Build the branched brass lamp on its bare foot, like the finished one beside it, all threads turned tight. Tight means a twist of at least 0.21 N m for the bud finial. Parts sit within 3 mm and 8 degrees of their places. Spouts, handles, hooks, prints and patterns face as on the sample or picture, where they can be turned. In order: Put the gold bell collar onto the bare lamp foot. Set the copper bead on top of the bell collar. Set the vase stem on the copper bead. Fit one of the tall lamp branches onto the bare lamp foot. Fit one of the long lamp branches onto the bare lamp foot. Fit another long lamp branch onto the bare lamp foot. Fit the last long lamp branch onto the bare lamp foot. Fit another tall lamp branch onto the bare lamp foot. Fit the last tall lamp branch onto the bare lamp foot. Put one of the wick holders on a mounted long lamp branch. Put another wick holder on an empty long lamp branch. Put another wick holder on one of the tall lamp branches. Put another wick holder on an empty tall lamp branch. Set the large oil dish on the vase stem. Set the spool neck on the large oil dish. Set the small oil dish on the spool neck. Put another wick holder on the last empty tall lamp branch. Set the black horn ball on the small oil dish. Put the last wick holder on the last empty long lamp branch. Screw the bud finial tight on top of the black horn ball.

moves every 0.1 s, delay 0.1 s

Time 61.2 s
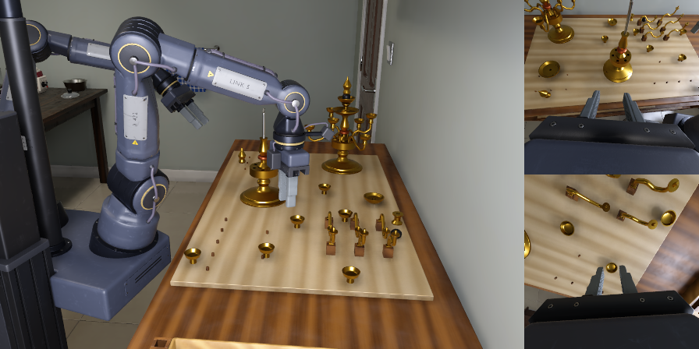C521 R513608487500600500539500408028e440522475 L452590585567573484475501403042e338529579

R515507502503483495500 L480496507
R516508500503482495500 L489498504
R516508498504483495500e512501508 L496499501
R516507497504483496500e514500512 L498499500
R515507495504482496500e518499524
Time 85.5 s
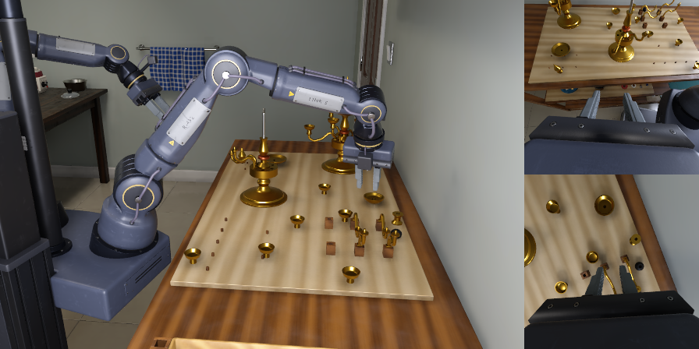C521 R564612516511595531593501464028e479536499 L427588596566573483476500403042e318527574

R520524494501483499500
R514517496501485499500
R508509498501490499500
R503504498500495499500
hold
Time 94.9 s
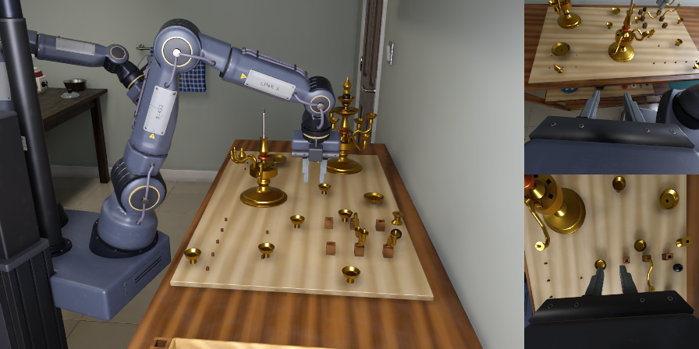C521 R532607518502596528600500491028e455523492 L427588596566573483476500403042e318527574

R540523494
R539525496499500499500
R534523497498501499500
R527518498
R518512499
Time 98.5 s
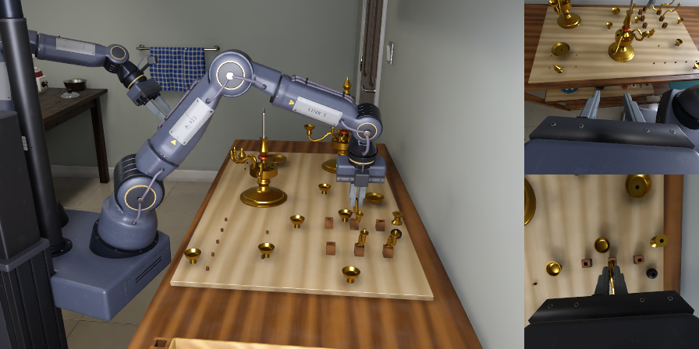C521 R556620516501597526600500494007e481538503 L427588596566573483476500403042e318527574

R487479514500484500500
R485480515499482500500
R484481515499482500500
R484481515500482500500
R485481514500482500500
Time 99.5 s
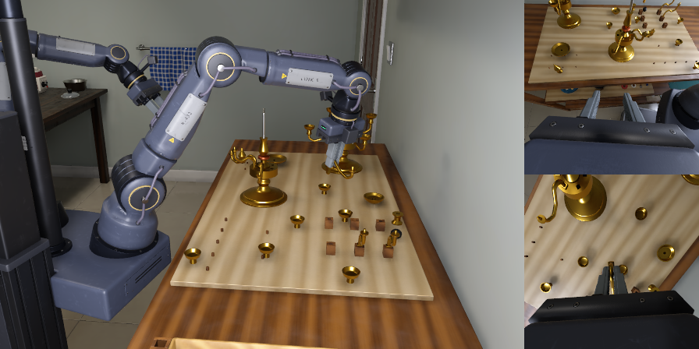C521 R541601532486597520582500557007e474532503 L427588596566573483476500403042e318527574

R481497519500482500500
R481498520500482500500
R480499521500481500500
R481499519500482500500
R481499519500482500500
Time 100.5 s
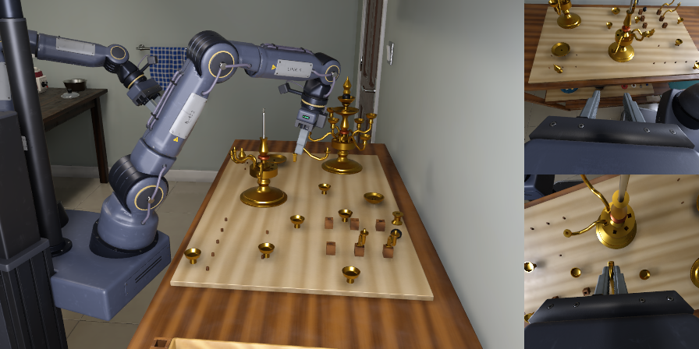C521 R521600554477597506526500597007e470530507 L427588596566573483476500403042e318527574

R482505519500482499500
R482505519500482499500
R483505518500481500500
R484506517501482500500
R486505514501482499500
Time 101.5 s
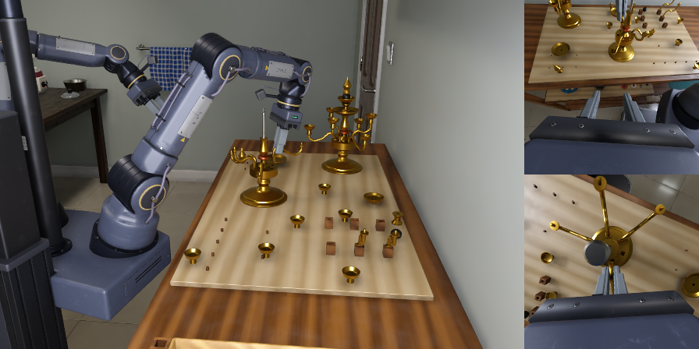C521 R508606570479597491461500592007e472532515 L427588596566573483476500403042e318527573

hold
hold
hold
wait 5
R499501500
R498504500
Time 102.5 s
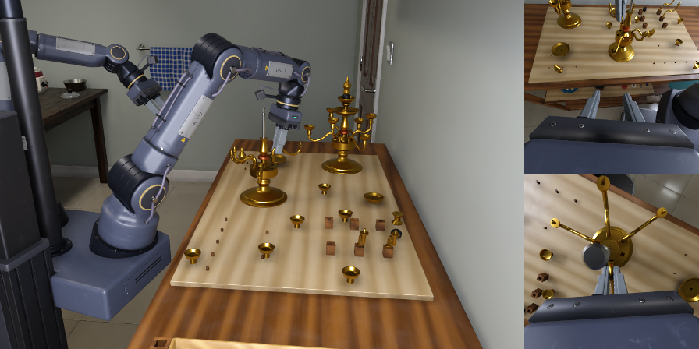C521 R507606570479597491458500591007e472533515 L427588596566573483476500403042e318527573

R498506500
R499506499
R500507499
R499508499
R499508499
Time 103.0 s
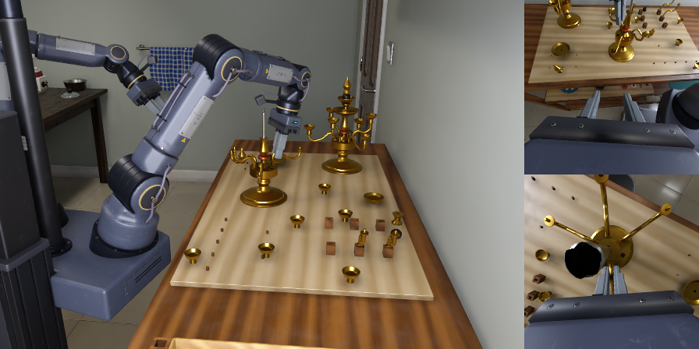C521 R507610570479597491458500591007e473533516 L427588596566573483476500403042e318527573

R499507500
R499504500
R499501499
R499500499
hold
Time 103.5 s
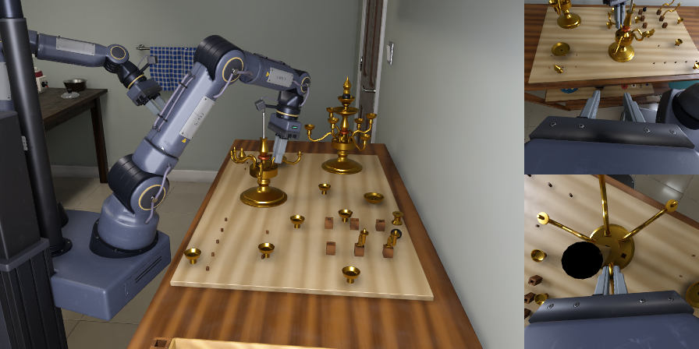C521 R507613570479597491458500591007e473534516 L427588596566573483476500403042e318527573

hold
R499499500501500500513
hold
hold
hold
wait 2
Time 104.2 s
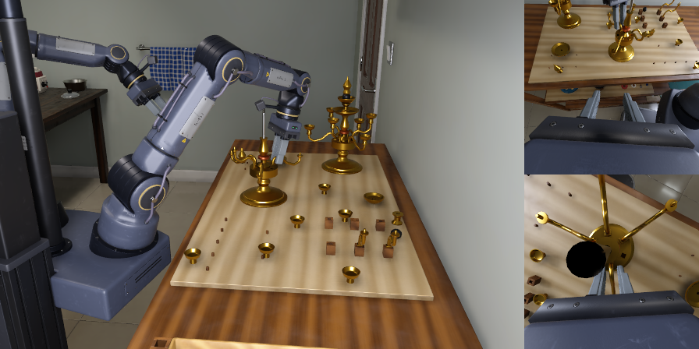C521 R507613571479597491458499591020e473534516 L427588596566573483476500403042e318527573

R500491499500501500500
R503476499500503500500
R505468496500507500500
R506471491500511500500
R508480483499515500508
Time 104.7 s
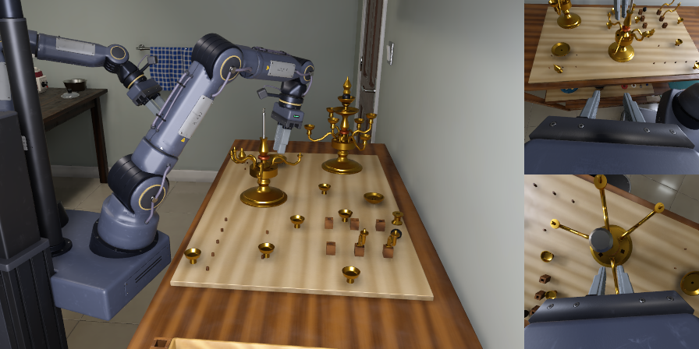C521 R509604570478597493465499594020e472533515 L427588596566573483476500403042e318527573

R511488475499518500500
R513495470500519500500
R514499469500518500500
R514500469500518500500
R513499469500518501500
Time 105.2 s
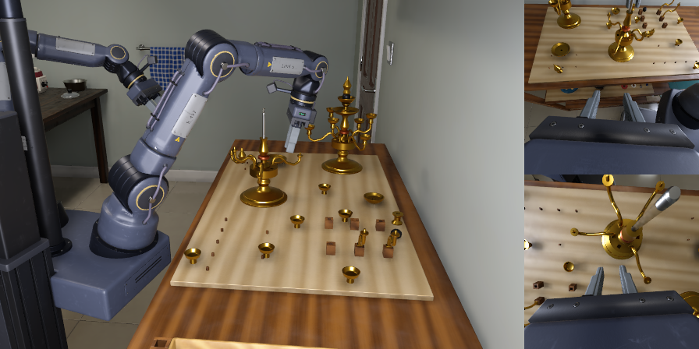C521 R516600556477597500498500600028e470530508 L427588595566573483475500403042e318527573

R513499468500518501500
R514499467500519500500
R514499468500519500500
R514499469500518500500
R515499469500518500500
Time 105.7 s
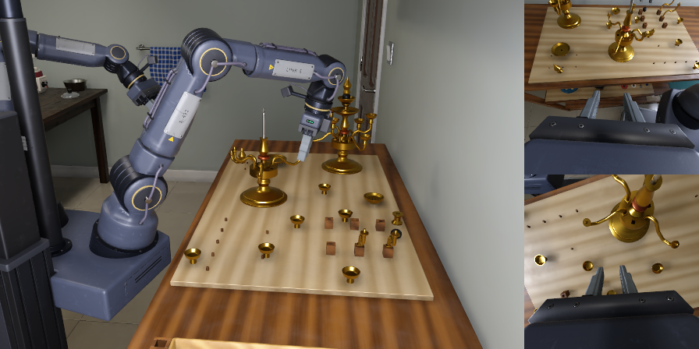C521 R525600539477597508532499595028e468529502 L427588595566573483475500403042e318527574

R514499469500518500500
R514499468500518500500
R514499469500518500500
R515499468500519500500
R514499468500518500500
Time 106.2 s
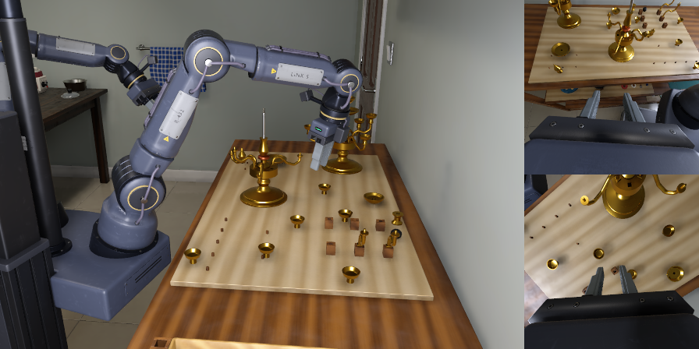C521 R533600522481597516562500578028e468529499 L427588596566573483476500403042e318527574

R514501468500518500500
R514504469500518500500
R513509471500518500500
R512514473500518500500
R512517473500519500500
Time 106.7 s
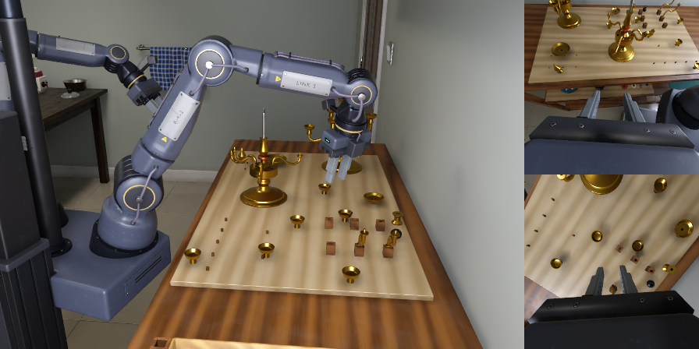C521 R541603506487597521585500553028e472531497 L427588596566573483476500403042e318527574

R512519473500519500500
R512519473500518500500
R512519473500518500500
R512517475500518500500
R511516476500519500500
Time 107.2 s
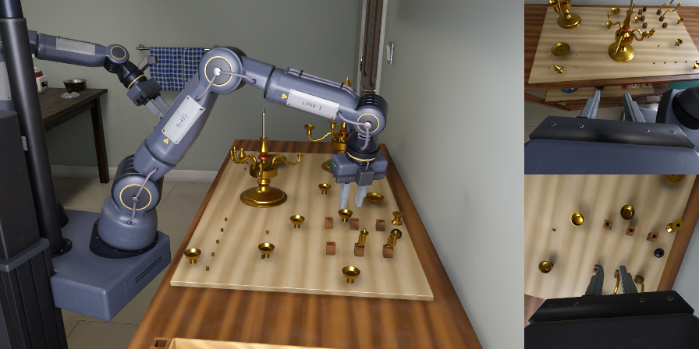C521 R549613492494597525598501521028e478535496 L427588596566573483476500403042e318527574

R509513479500518499500
R507510484500516499500
R504507489500512500500
R502504493500508500500
hold
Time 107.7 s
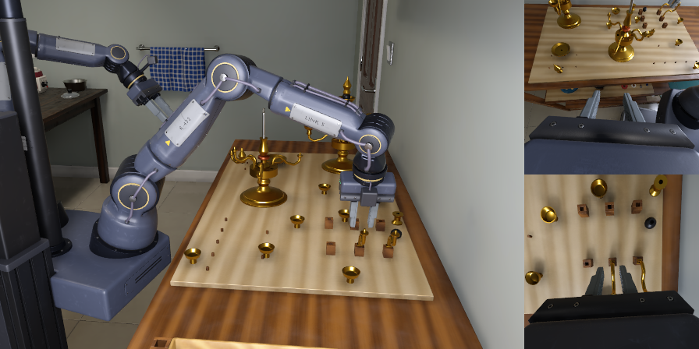C521 R553620484501597526600501492028e482539494 L427588596566573483476500403042e318527574

R499499499500501499500
hold
hold
hold
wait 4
R499509500
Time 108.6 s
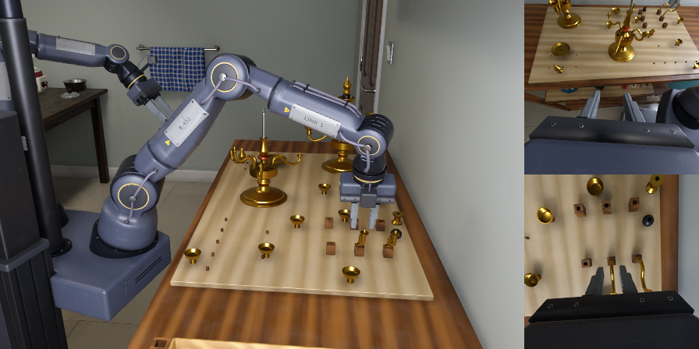C521 R554620483503597526600500490028e482539494 L427588596566573483476500403042e318527574

R499519500
R499520499
R499515499
R498508499
R498504499
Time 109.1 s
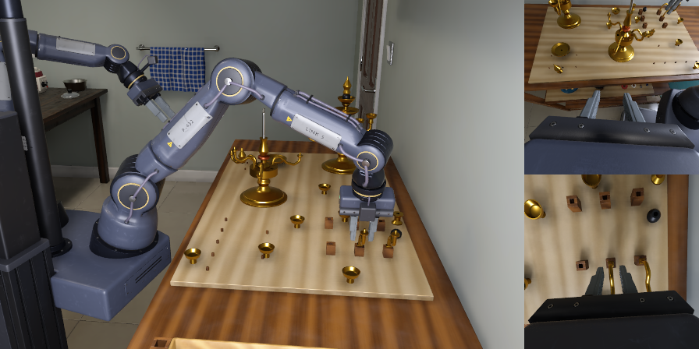C521 R554628483503597526600500491028e484541494 L427588595566573483476500403042e318527574

hold
R499499500
R499498500500500500472
hold
hold
hold
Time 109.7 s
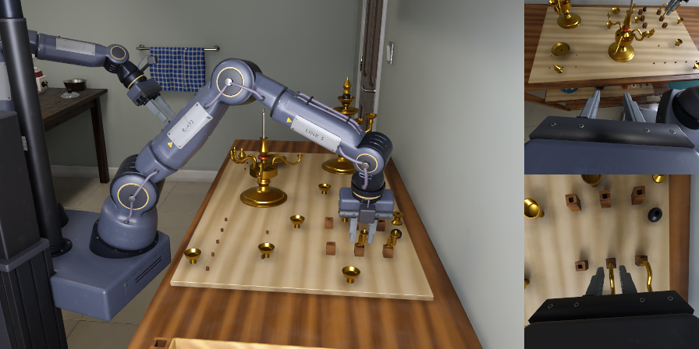C521 R554629483503597526600500490020e485542494 L427588596566573483476500403042e318527574

hold
hold
R499498499
R499490499
R499481499
R497473501500499500500
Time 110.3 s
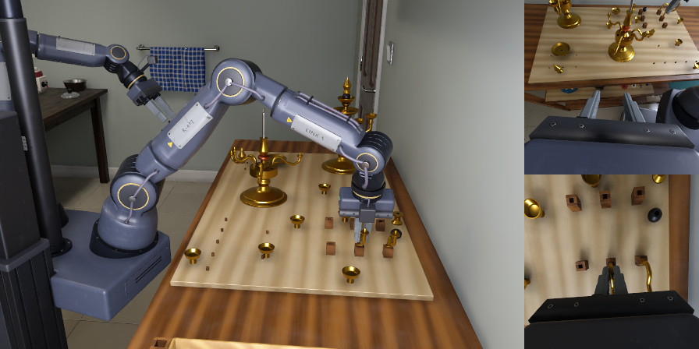C521 R554628483502597526600500491007e484541494 L427588596566573483476500403042e318527574

R494470505500498500500
R488469516500493500500
R482471528500488500500
R476472538500484500500
R473475542500483500500
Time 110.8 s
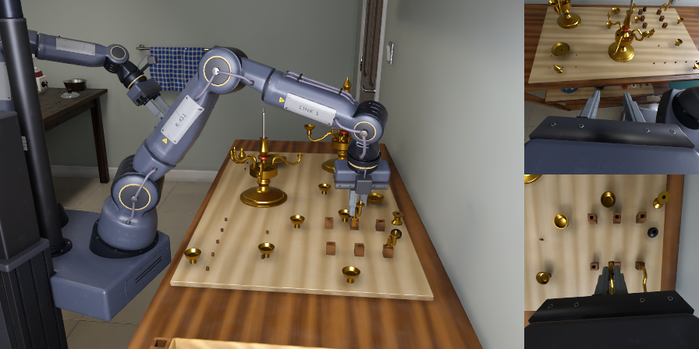C521 R549613490500597526600500500007e476535495 L427588595566573483476500403042e318527574

R472479543499482500500
R472484544499482500500
R472490545500482500500
R471495546500483500500
R471498546500483500500
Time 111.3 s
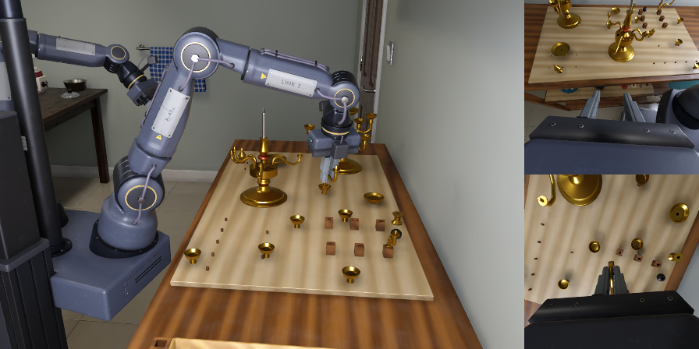C521 R535603514492597523594500533007e464526495 L427588596566573483475500403042e318527574

R470499547500482500500
R471499546500483500500
R471499547500482500500
R471498546499483500500
R472499545499483500500
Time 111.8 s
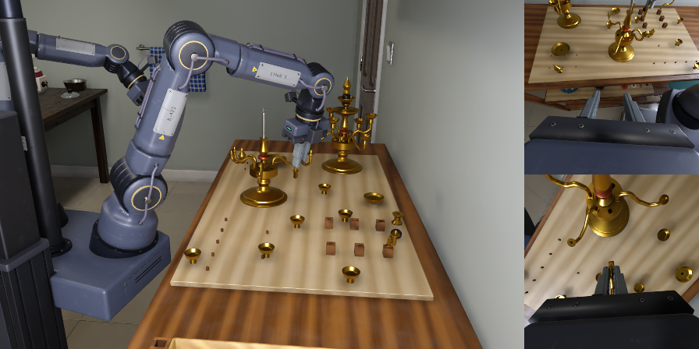C521 R518603541485597518577500564007e460525496 L427588596566573483476500403042e318527574

R473499543500484500500
R476499538501485500500
R484499524500490500500
R492499511500495500500
R497498503
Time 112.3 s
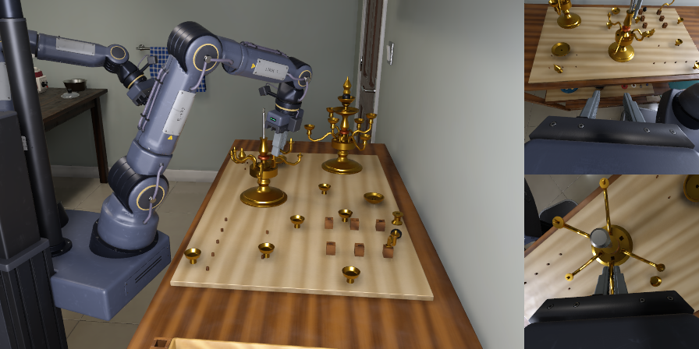C521 R507603559481597513559501581007e462526500 L427588596566573483476500403042e318527574

hold
R499499500
hold
hold
hold
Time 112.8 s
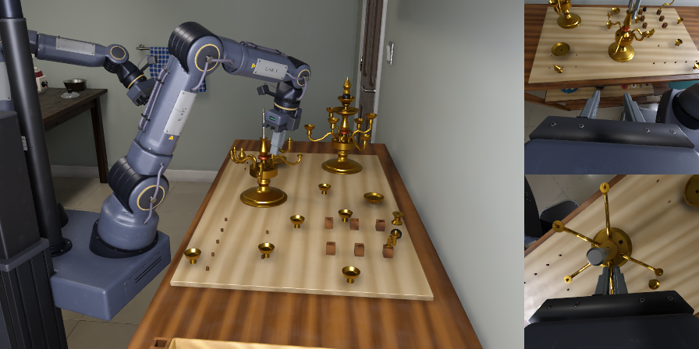C521 R506603561481597513558501581007e463526501 L427588596566573483476500403042e318527574

R499499498
hold
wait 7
R499500500501500499500
hold
R499500500501499499500
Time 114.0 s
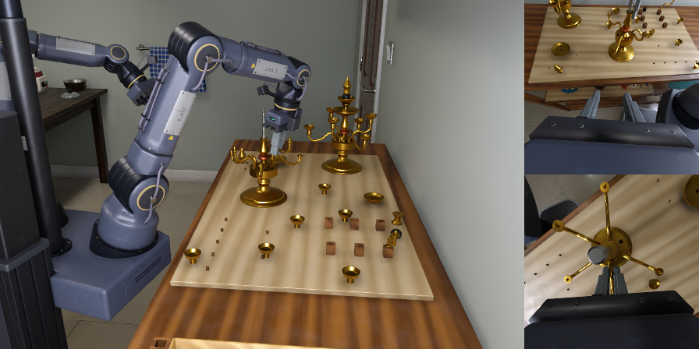C521 R506604561482597513558500581007e462526501 L427588596566573483476500403042e318527574

R498501500501499500500
R498502499
R499504499
R499505500
R499506500
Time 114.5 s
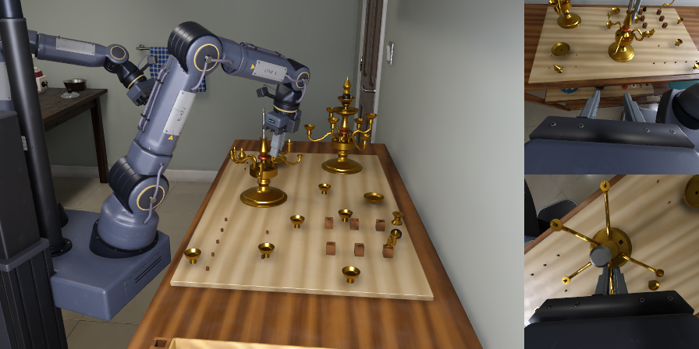C521 R506605561482597514557499582007e462526500 L427588596566573483476500403042e318527574

R499506499
R499507499
R499507499
R499506499
R499504499
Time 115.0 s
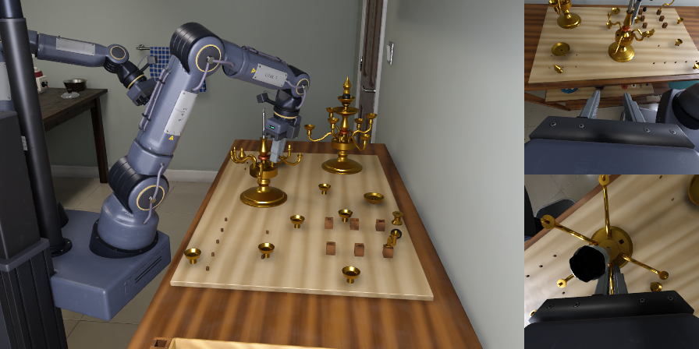C521 R506609561482597514557499582007e463526501 L427588596566573483476500403042e318527574

hold
hold
R499500500500500500513
hold
hold
hold
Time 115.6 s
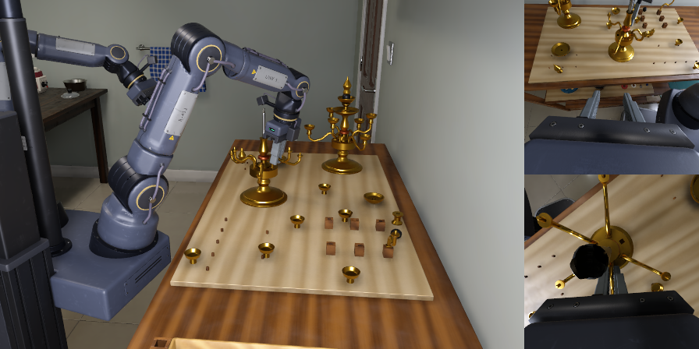C521 R506610561481597514557499582008e464526502 L427588595566573483476500403042e318527574

R499496499
R501482497500501499500
R504467494500503499500
R506459491500506500500
R509460488500509501508
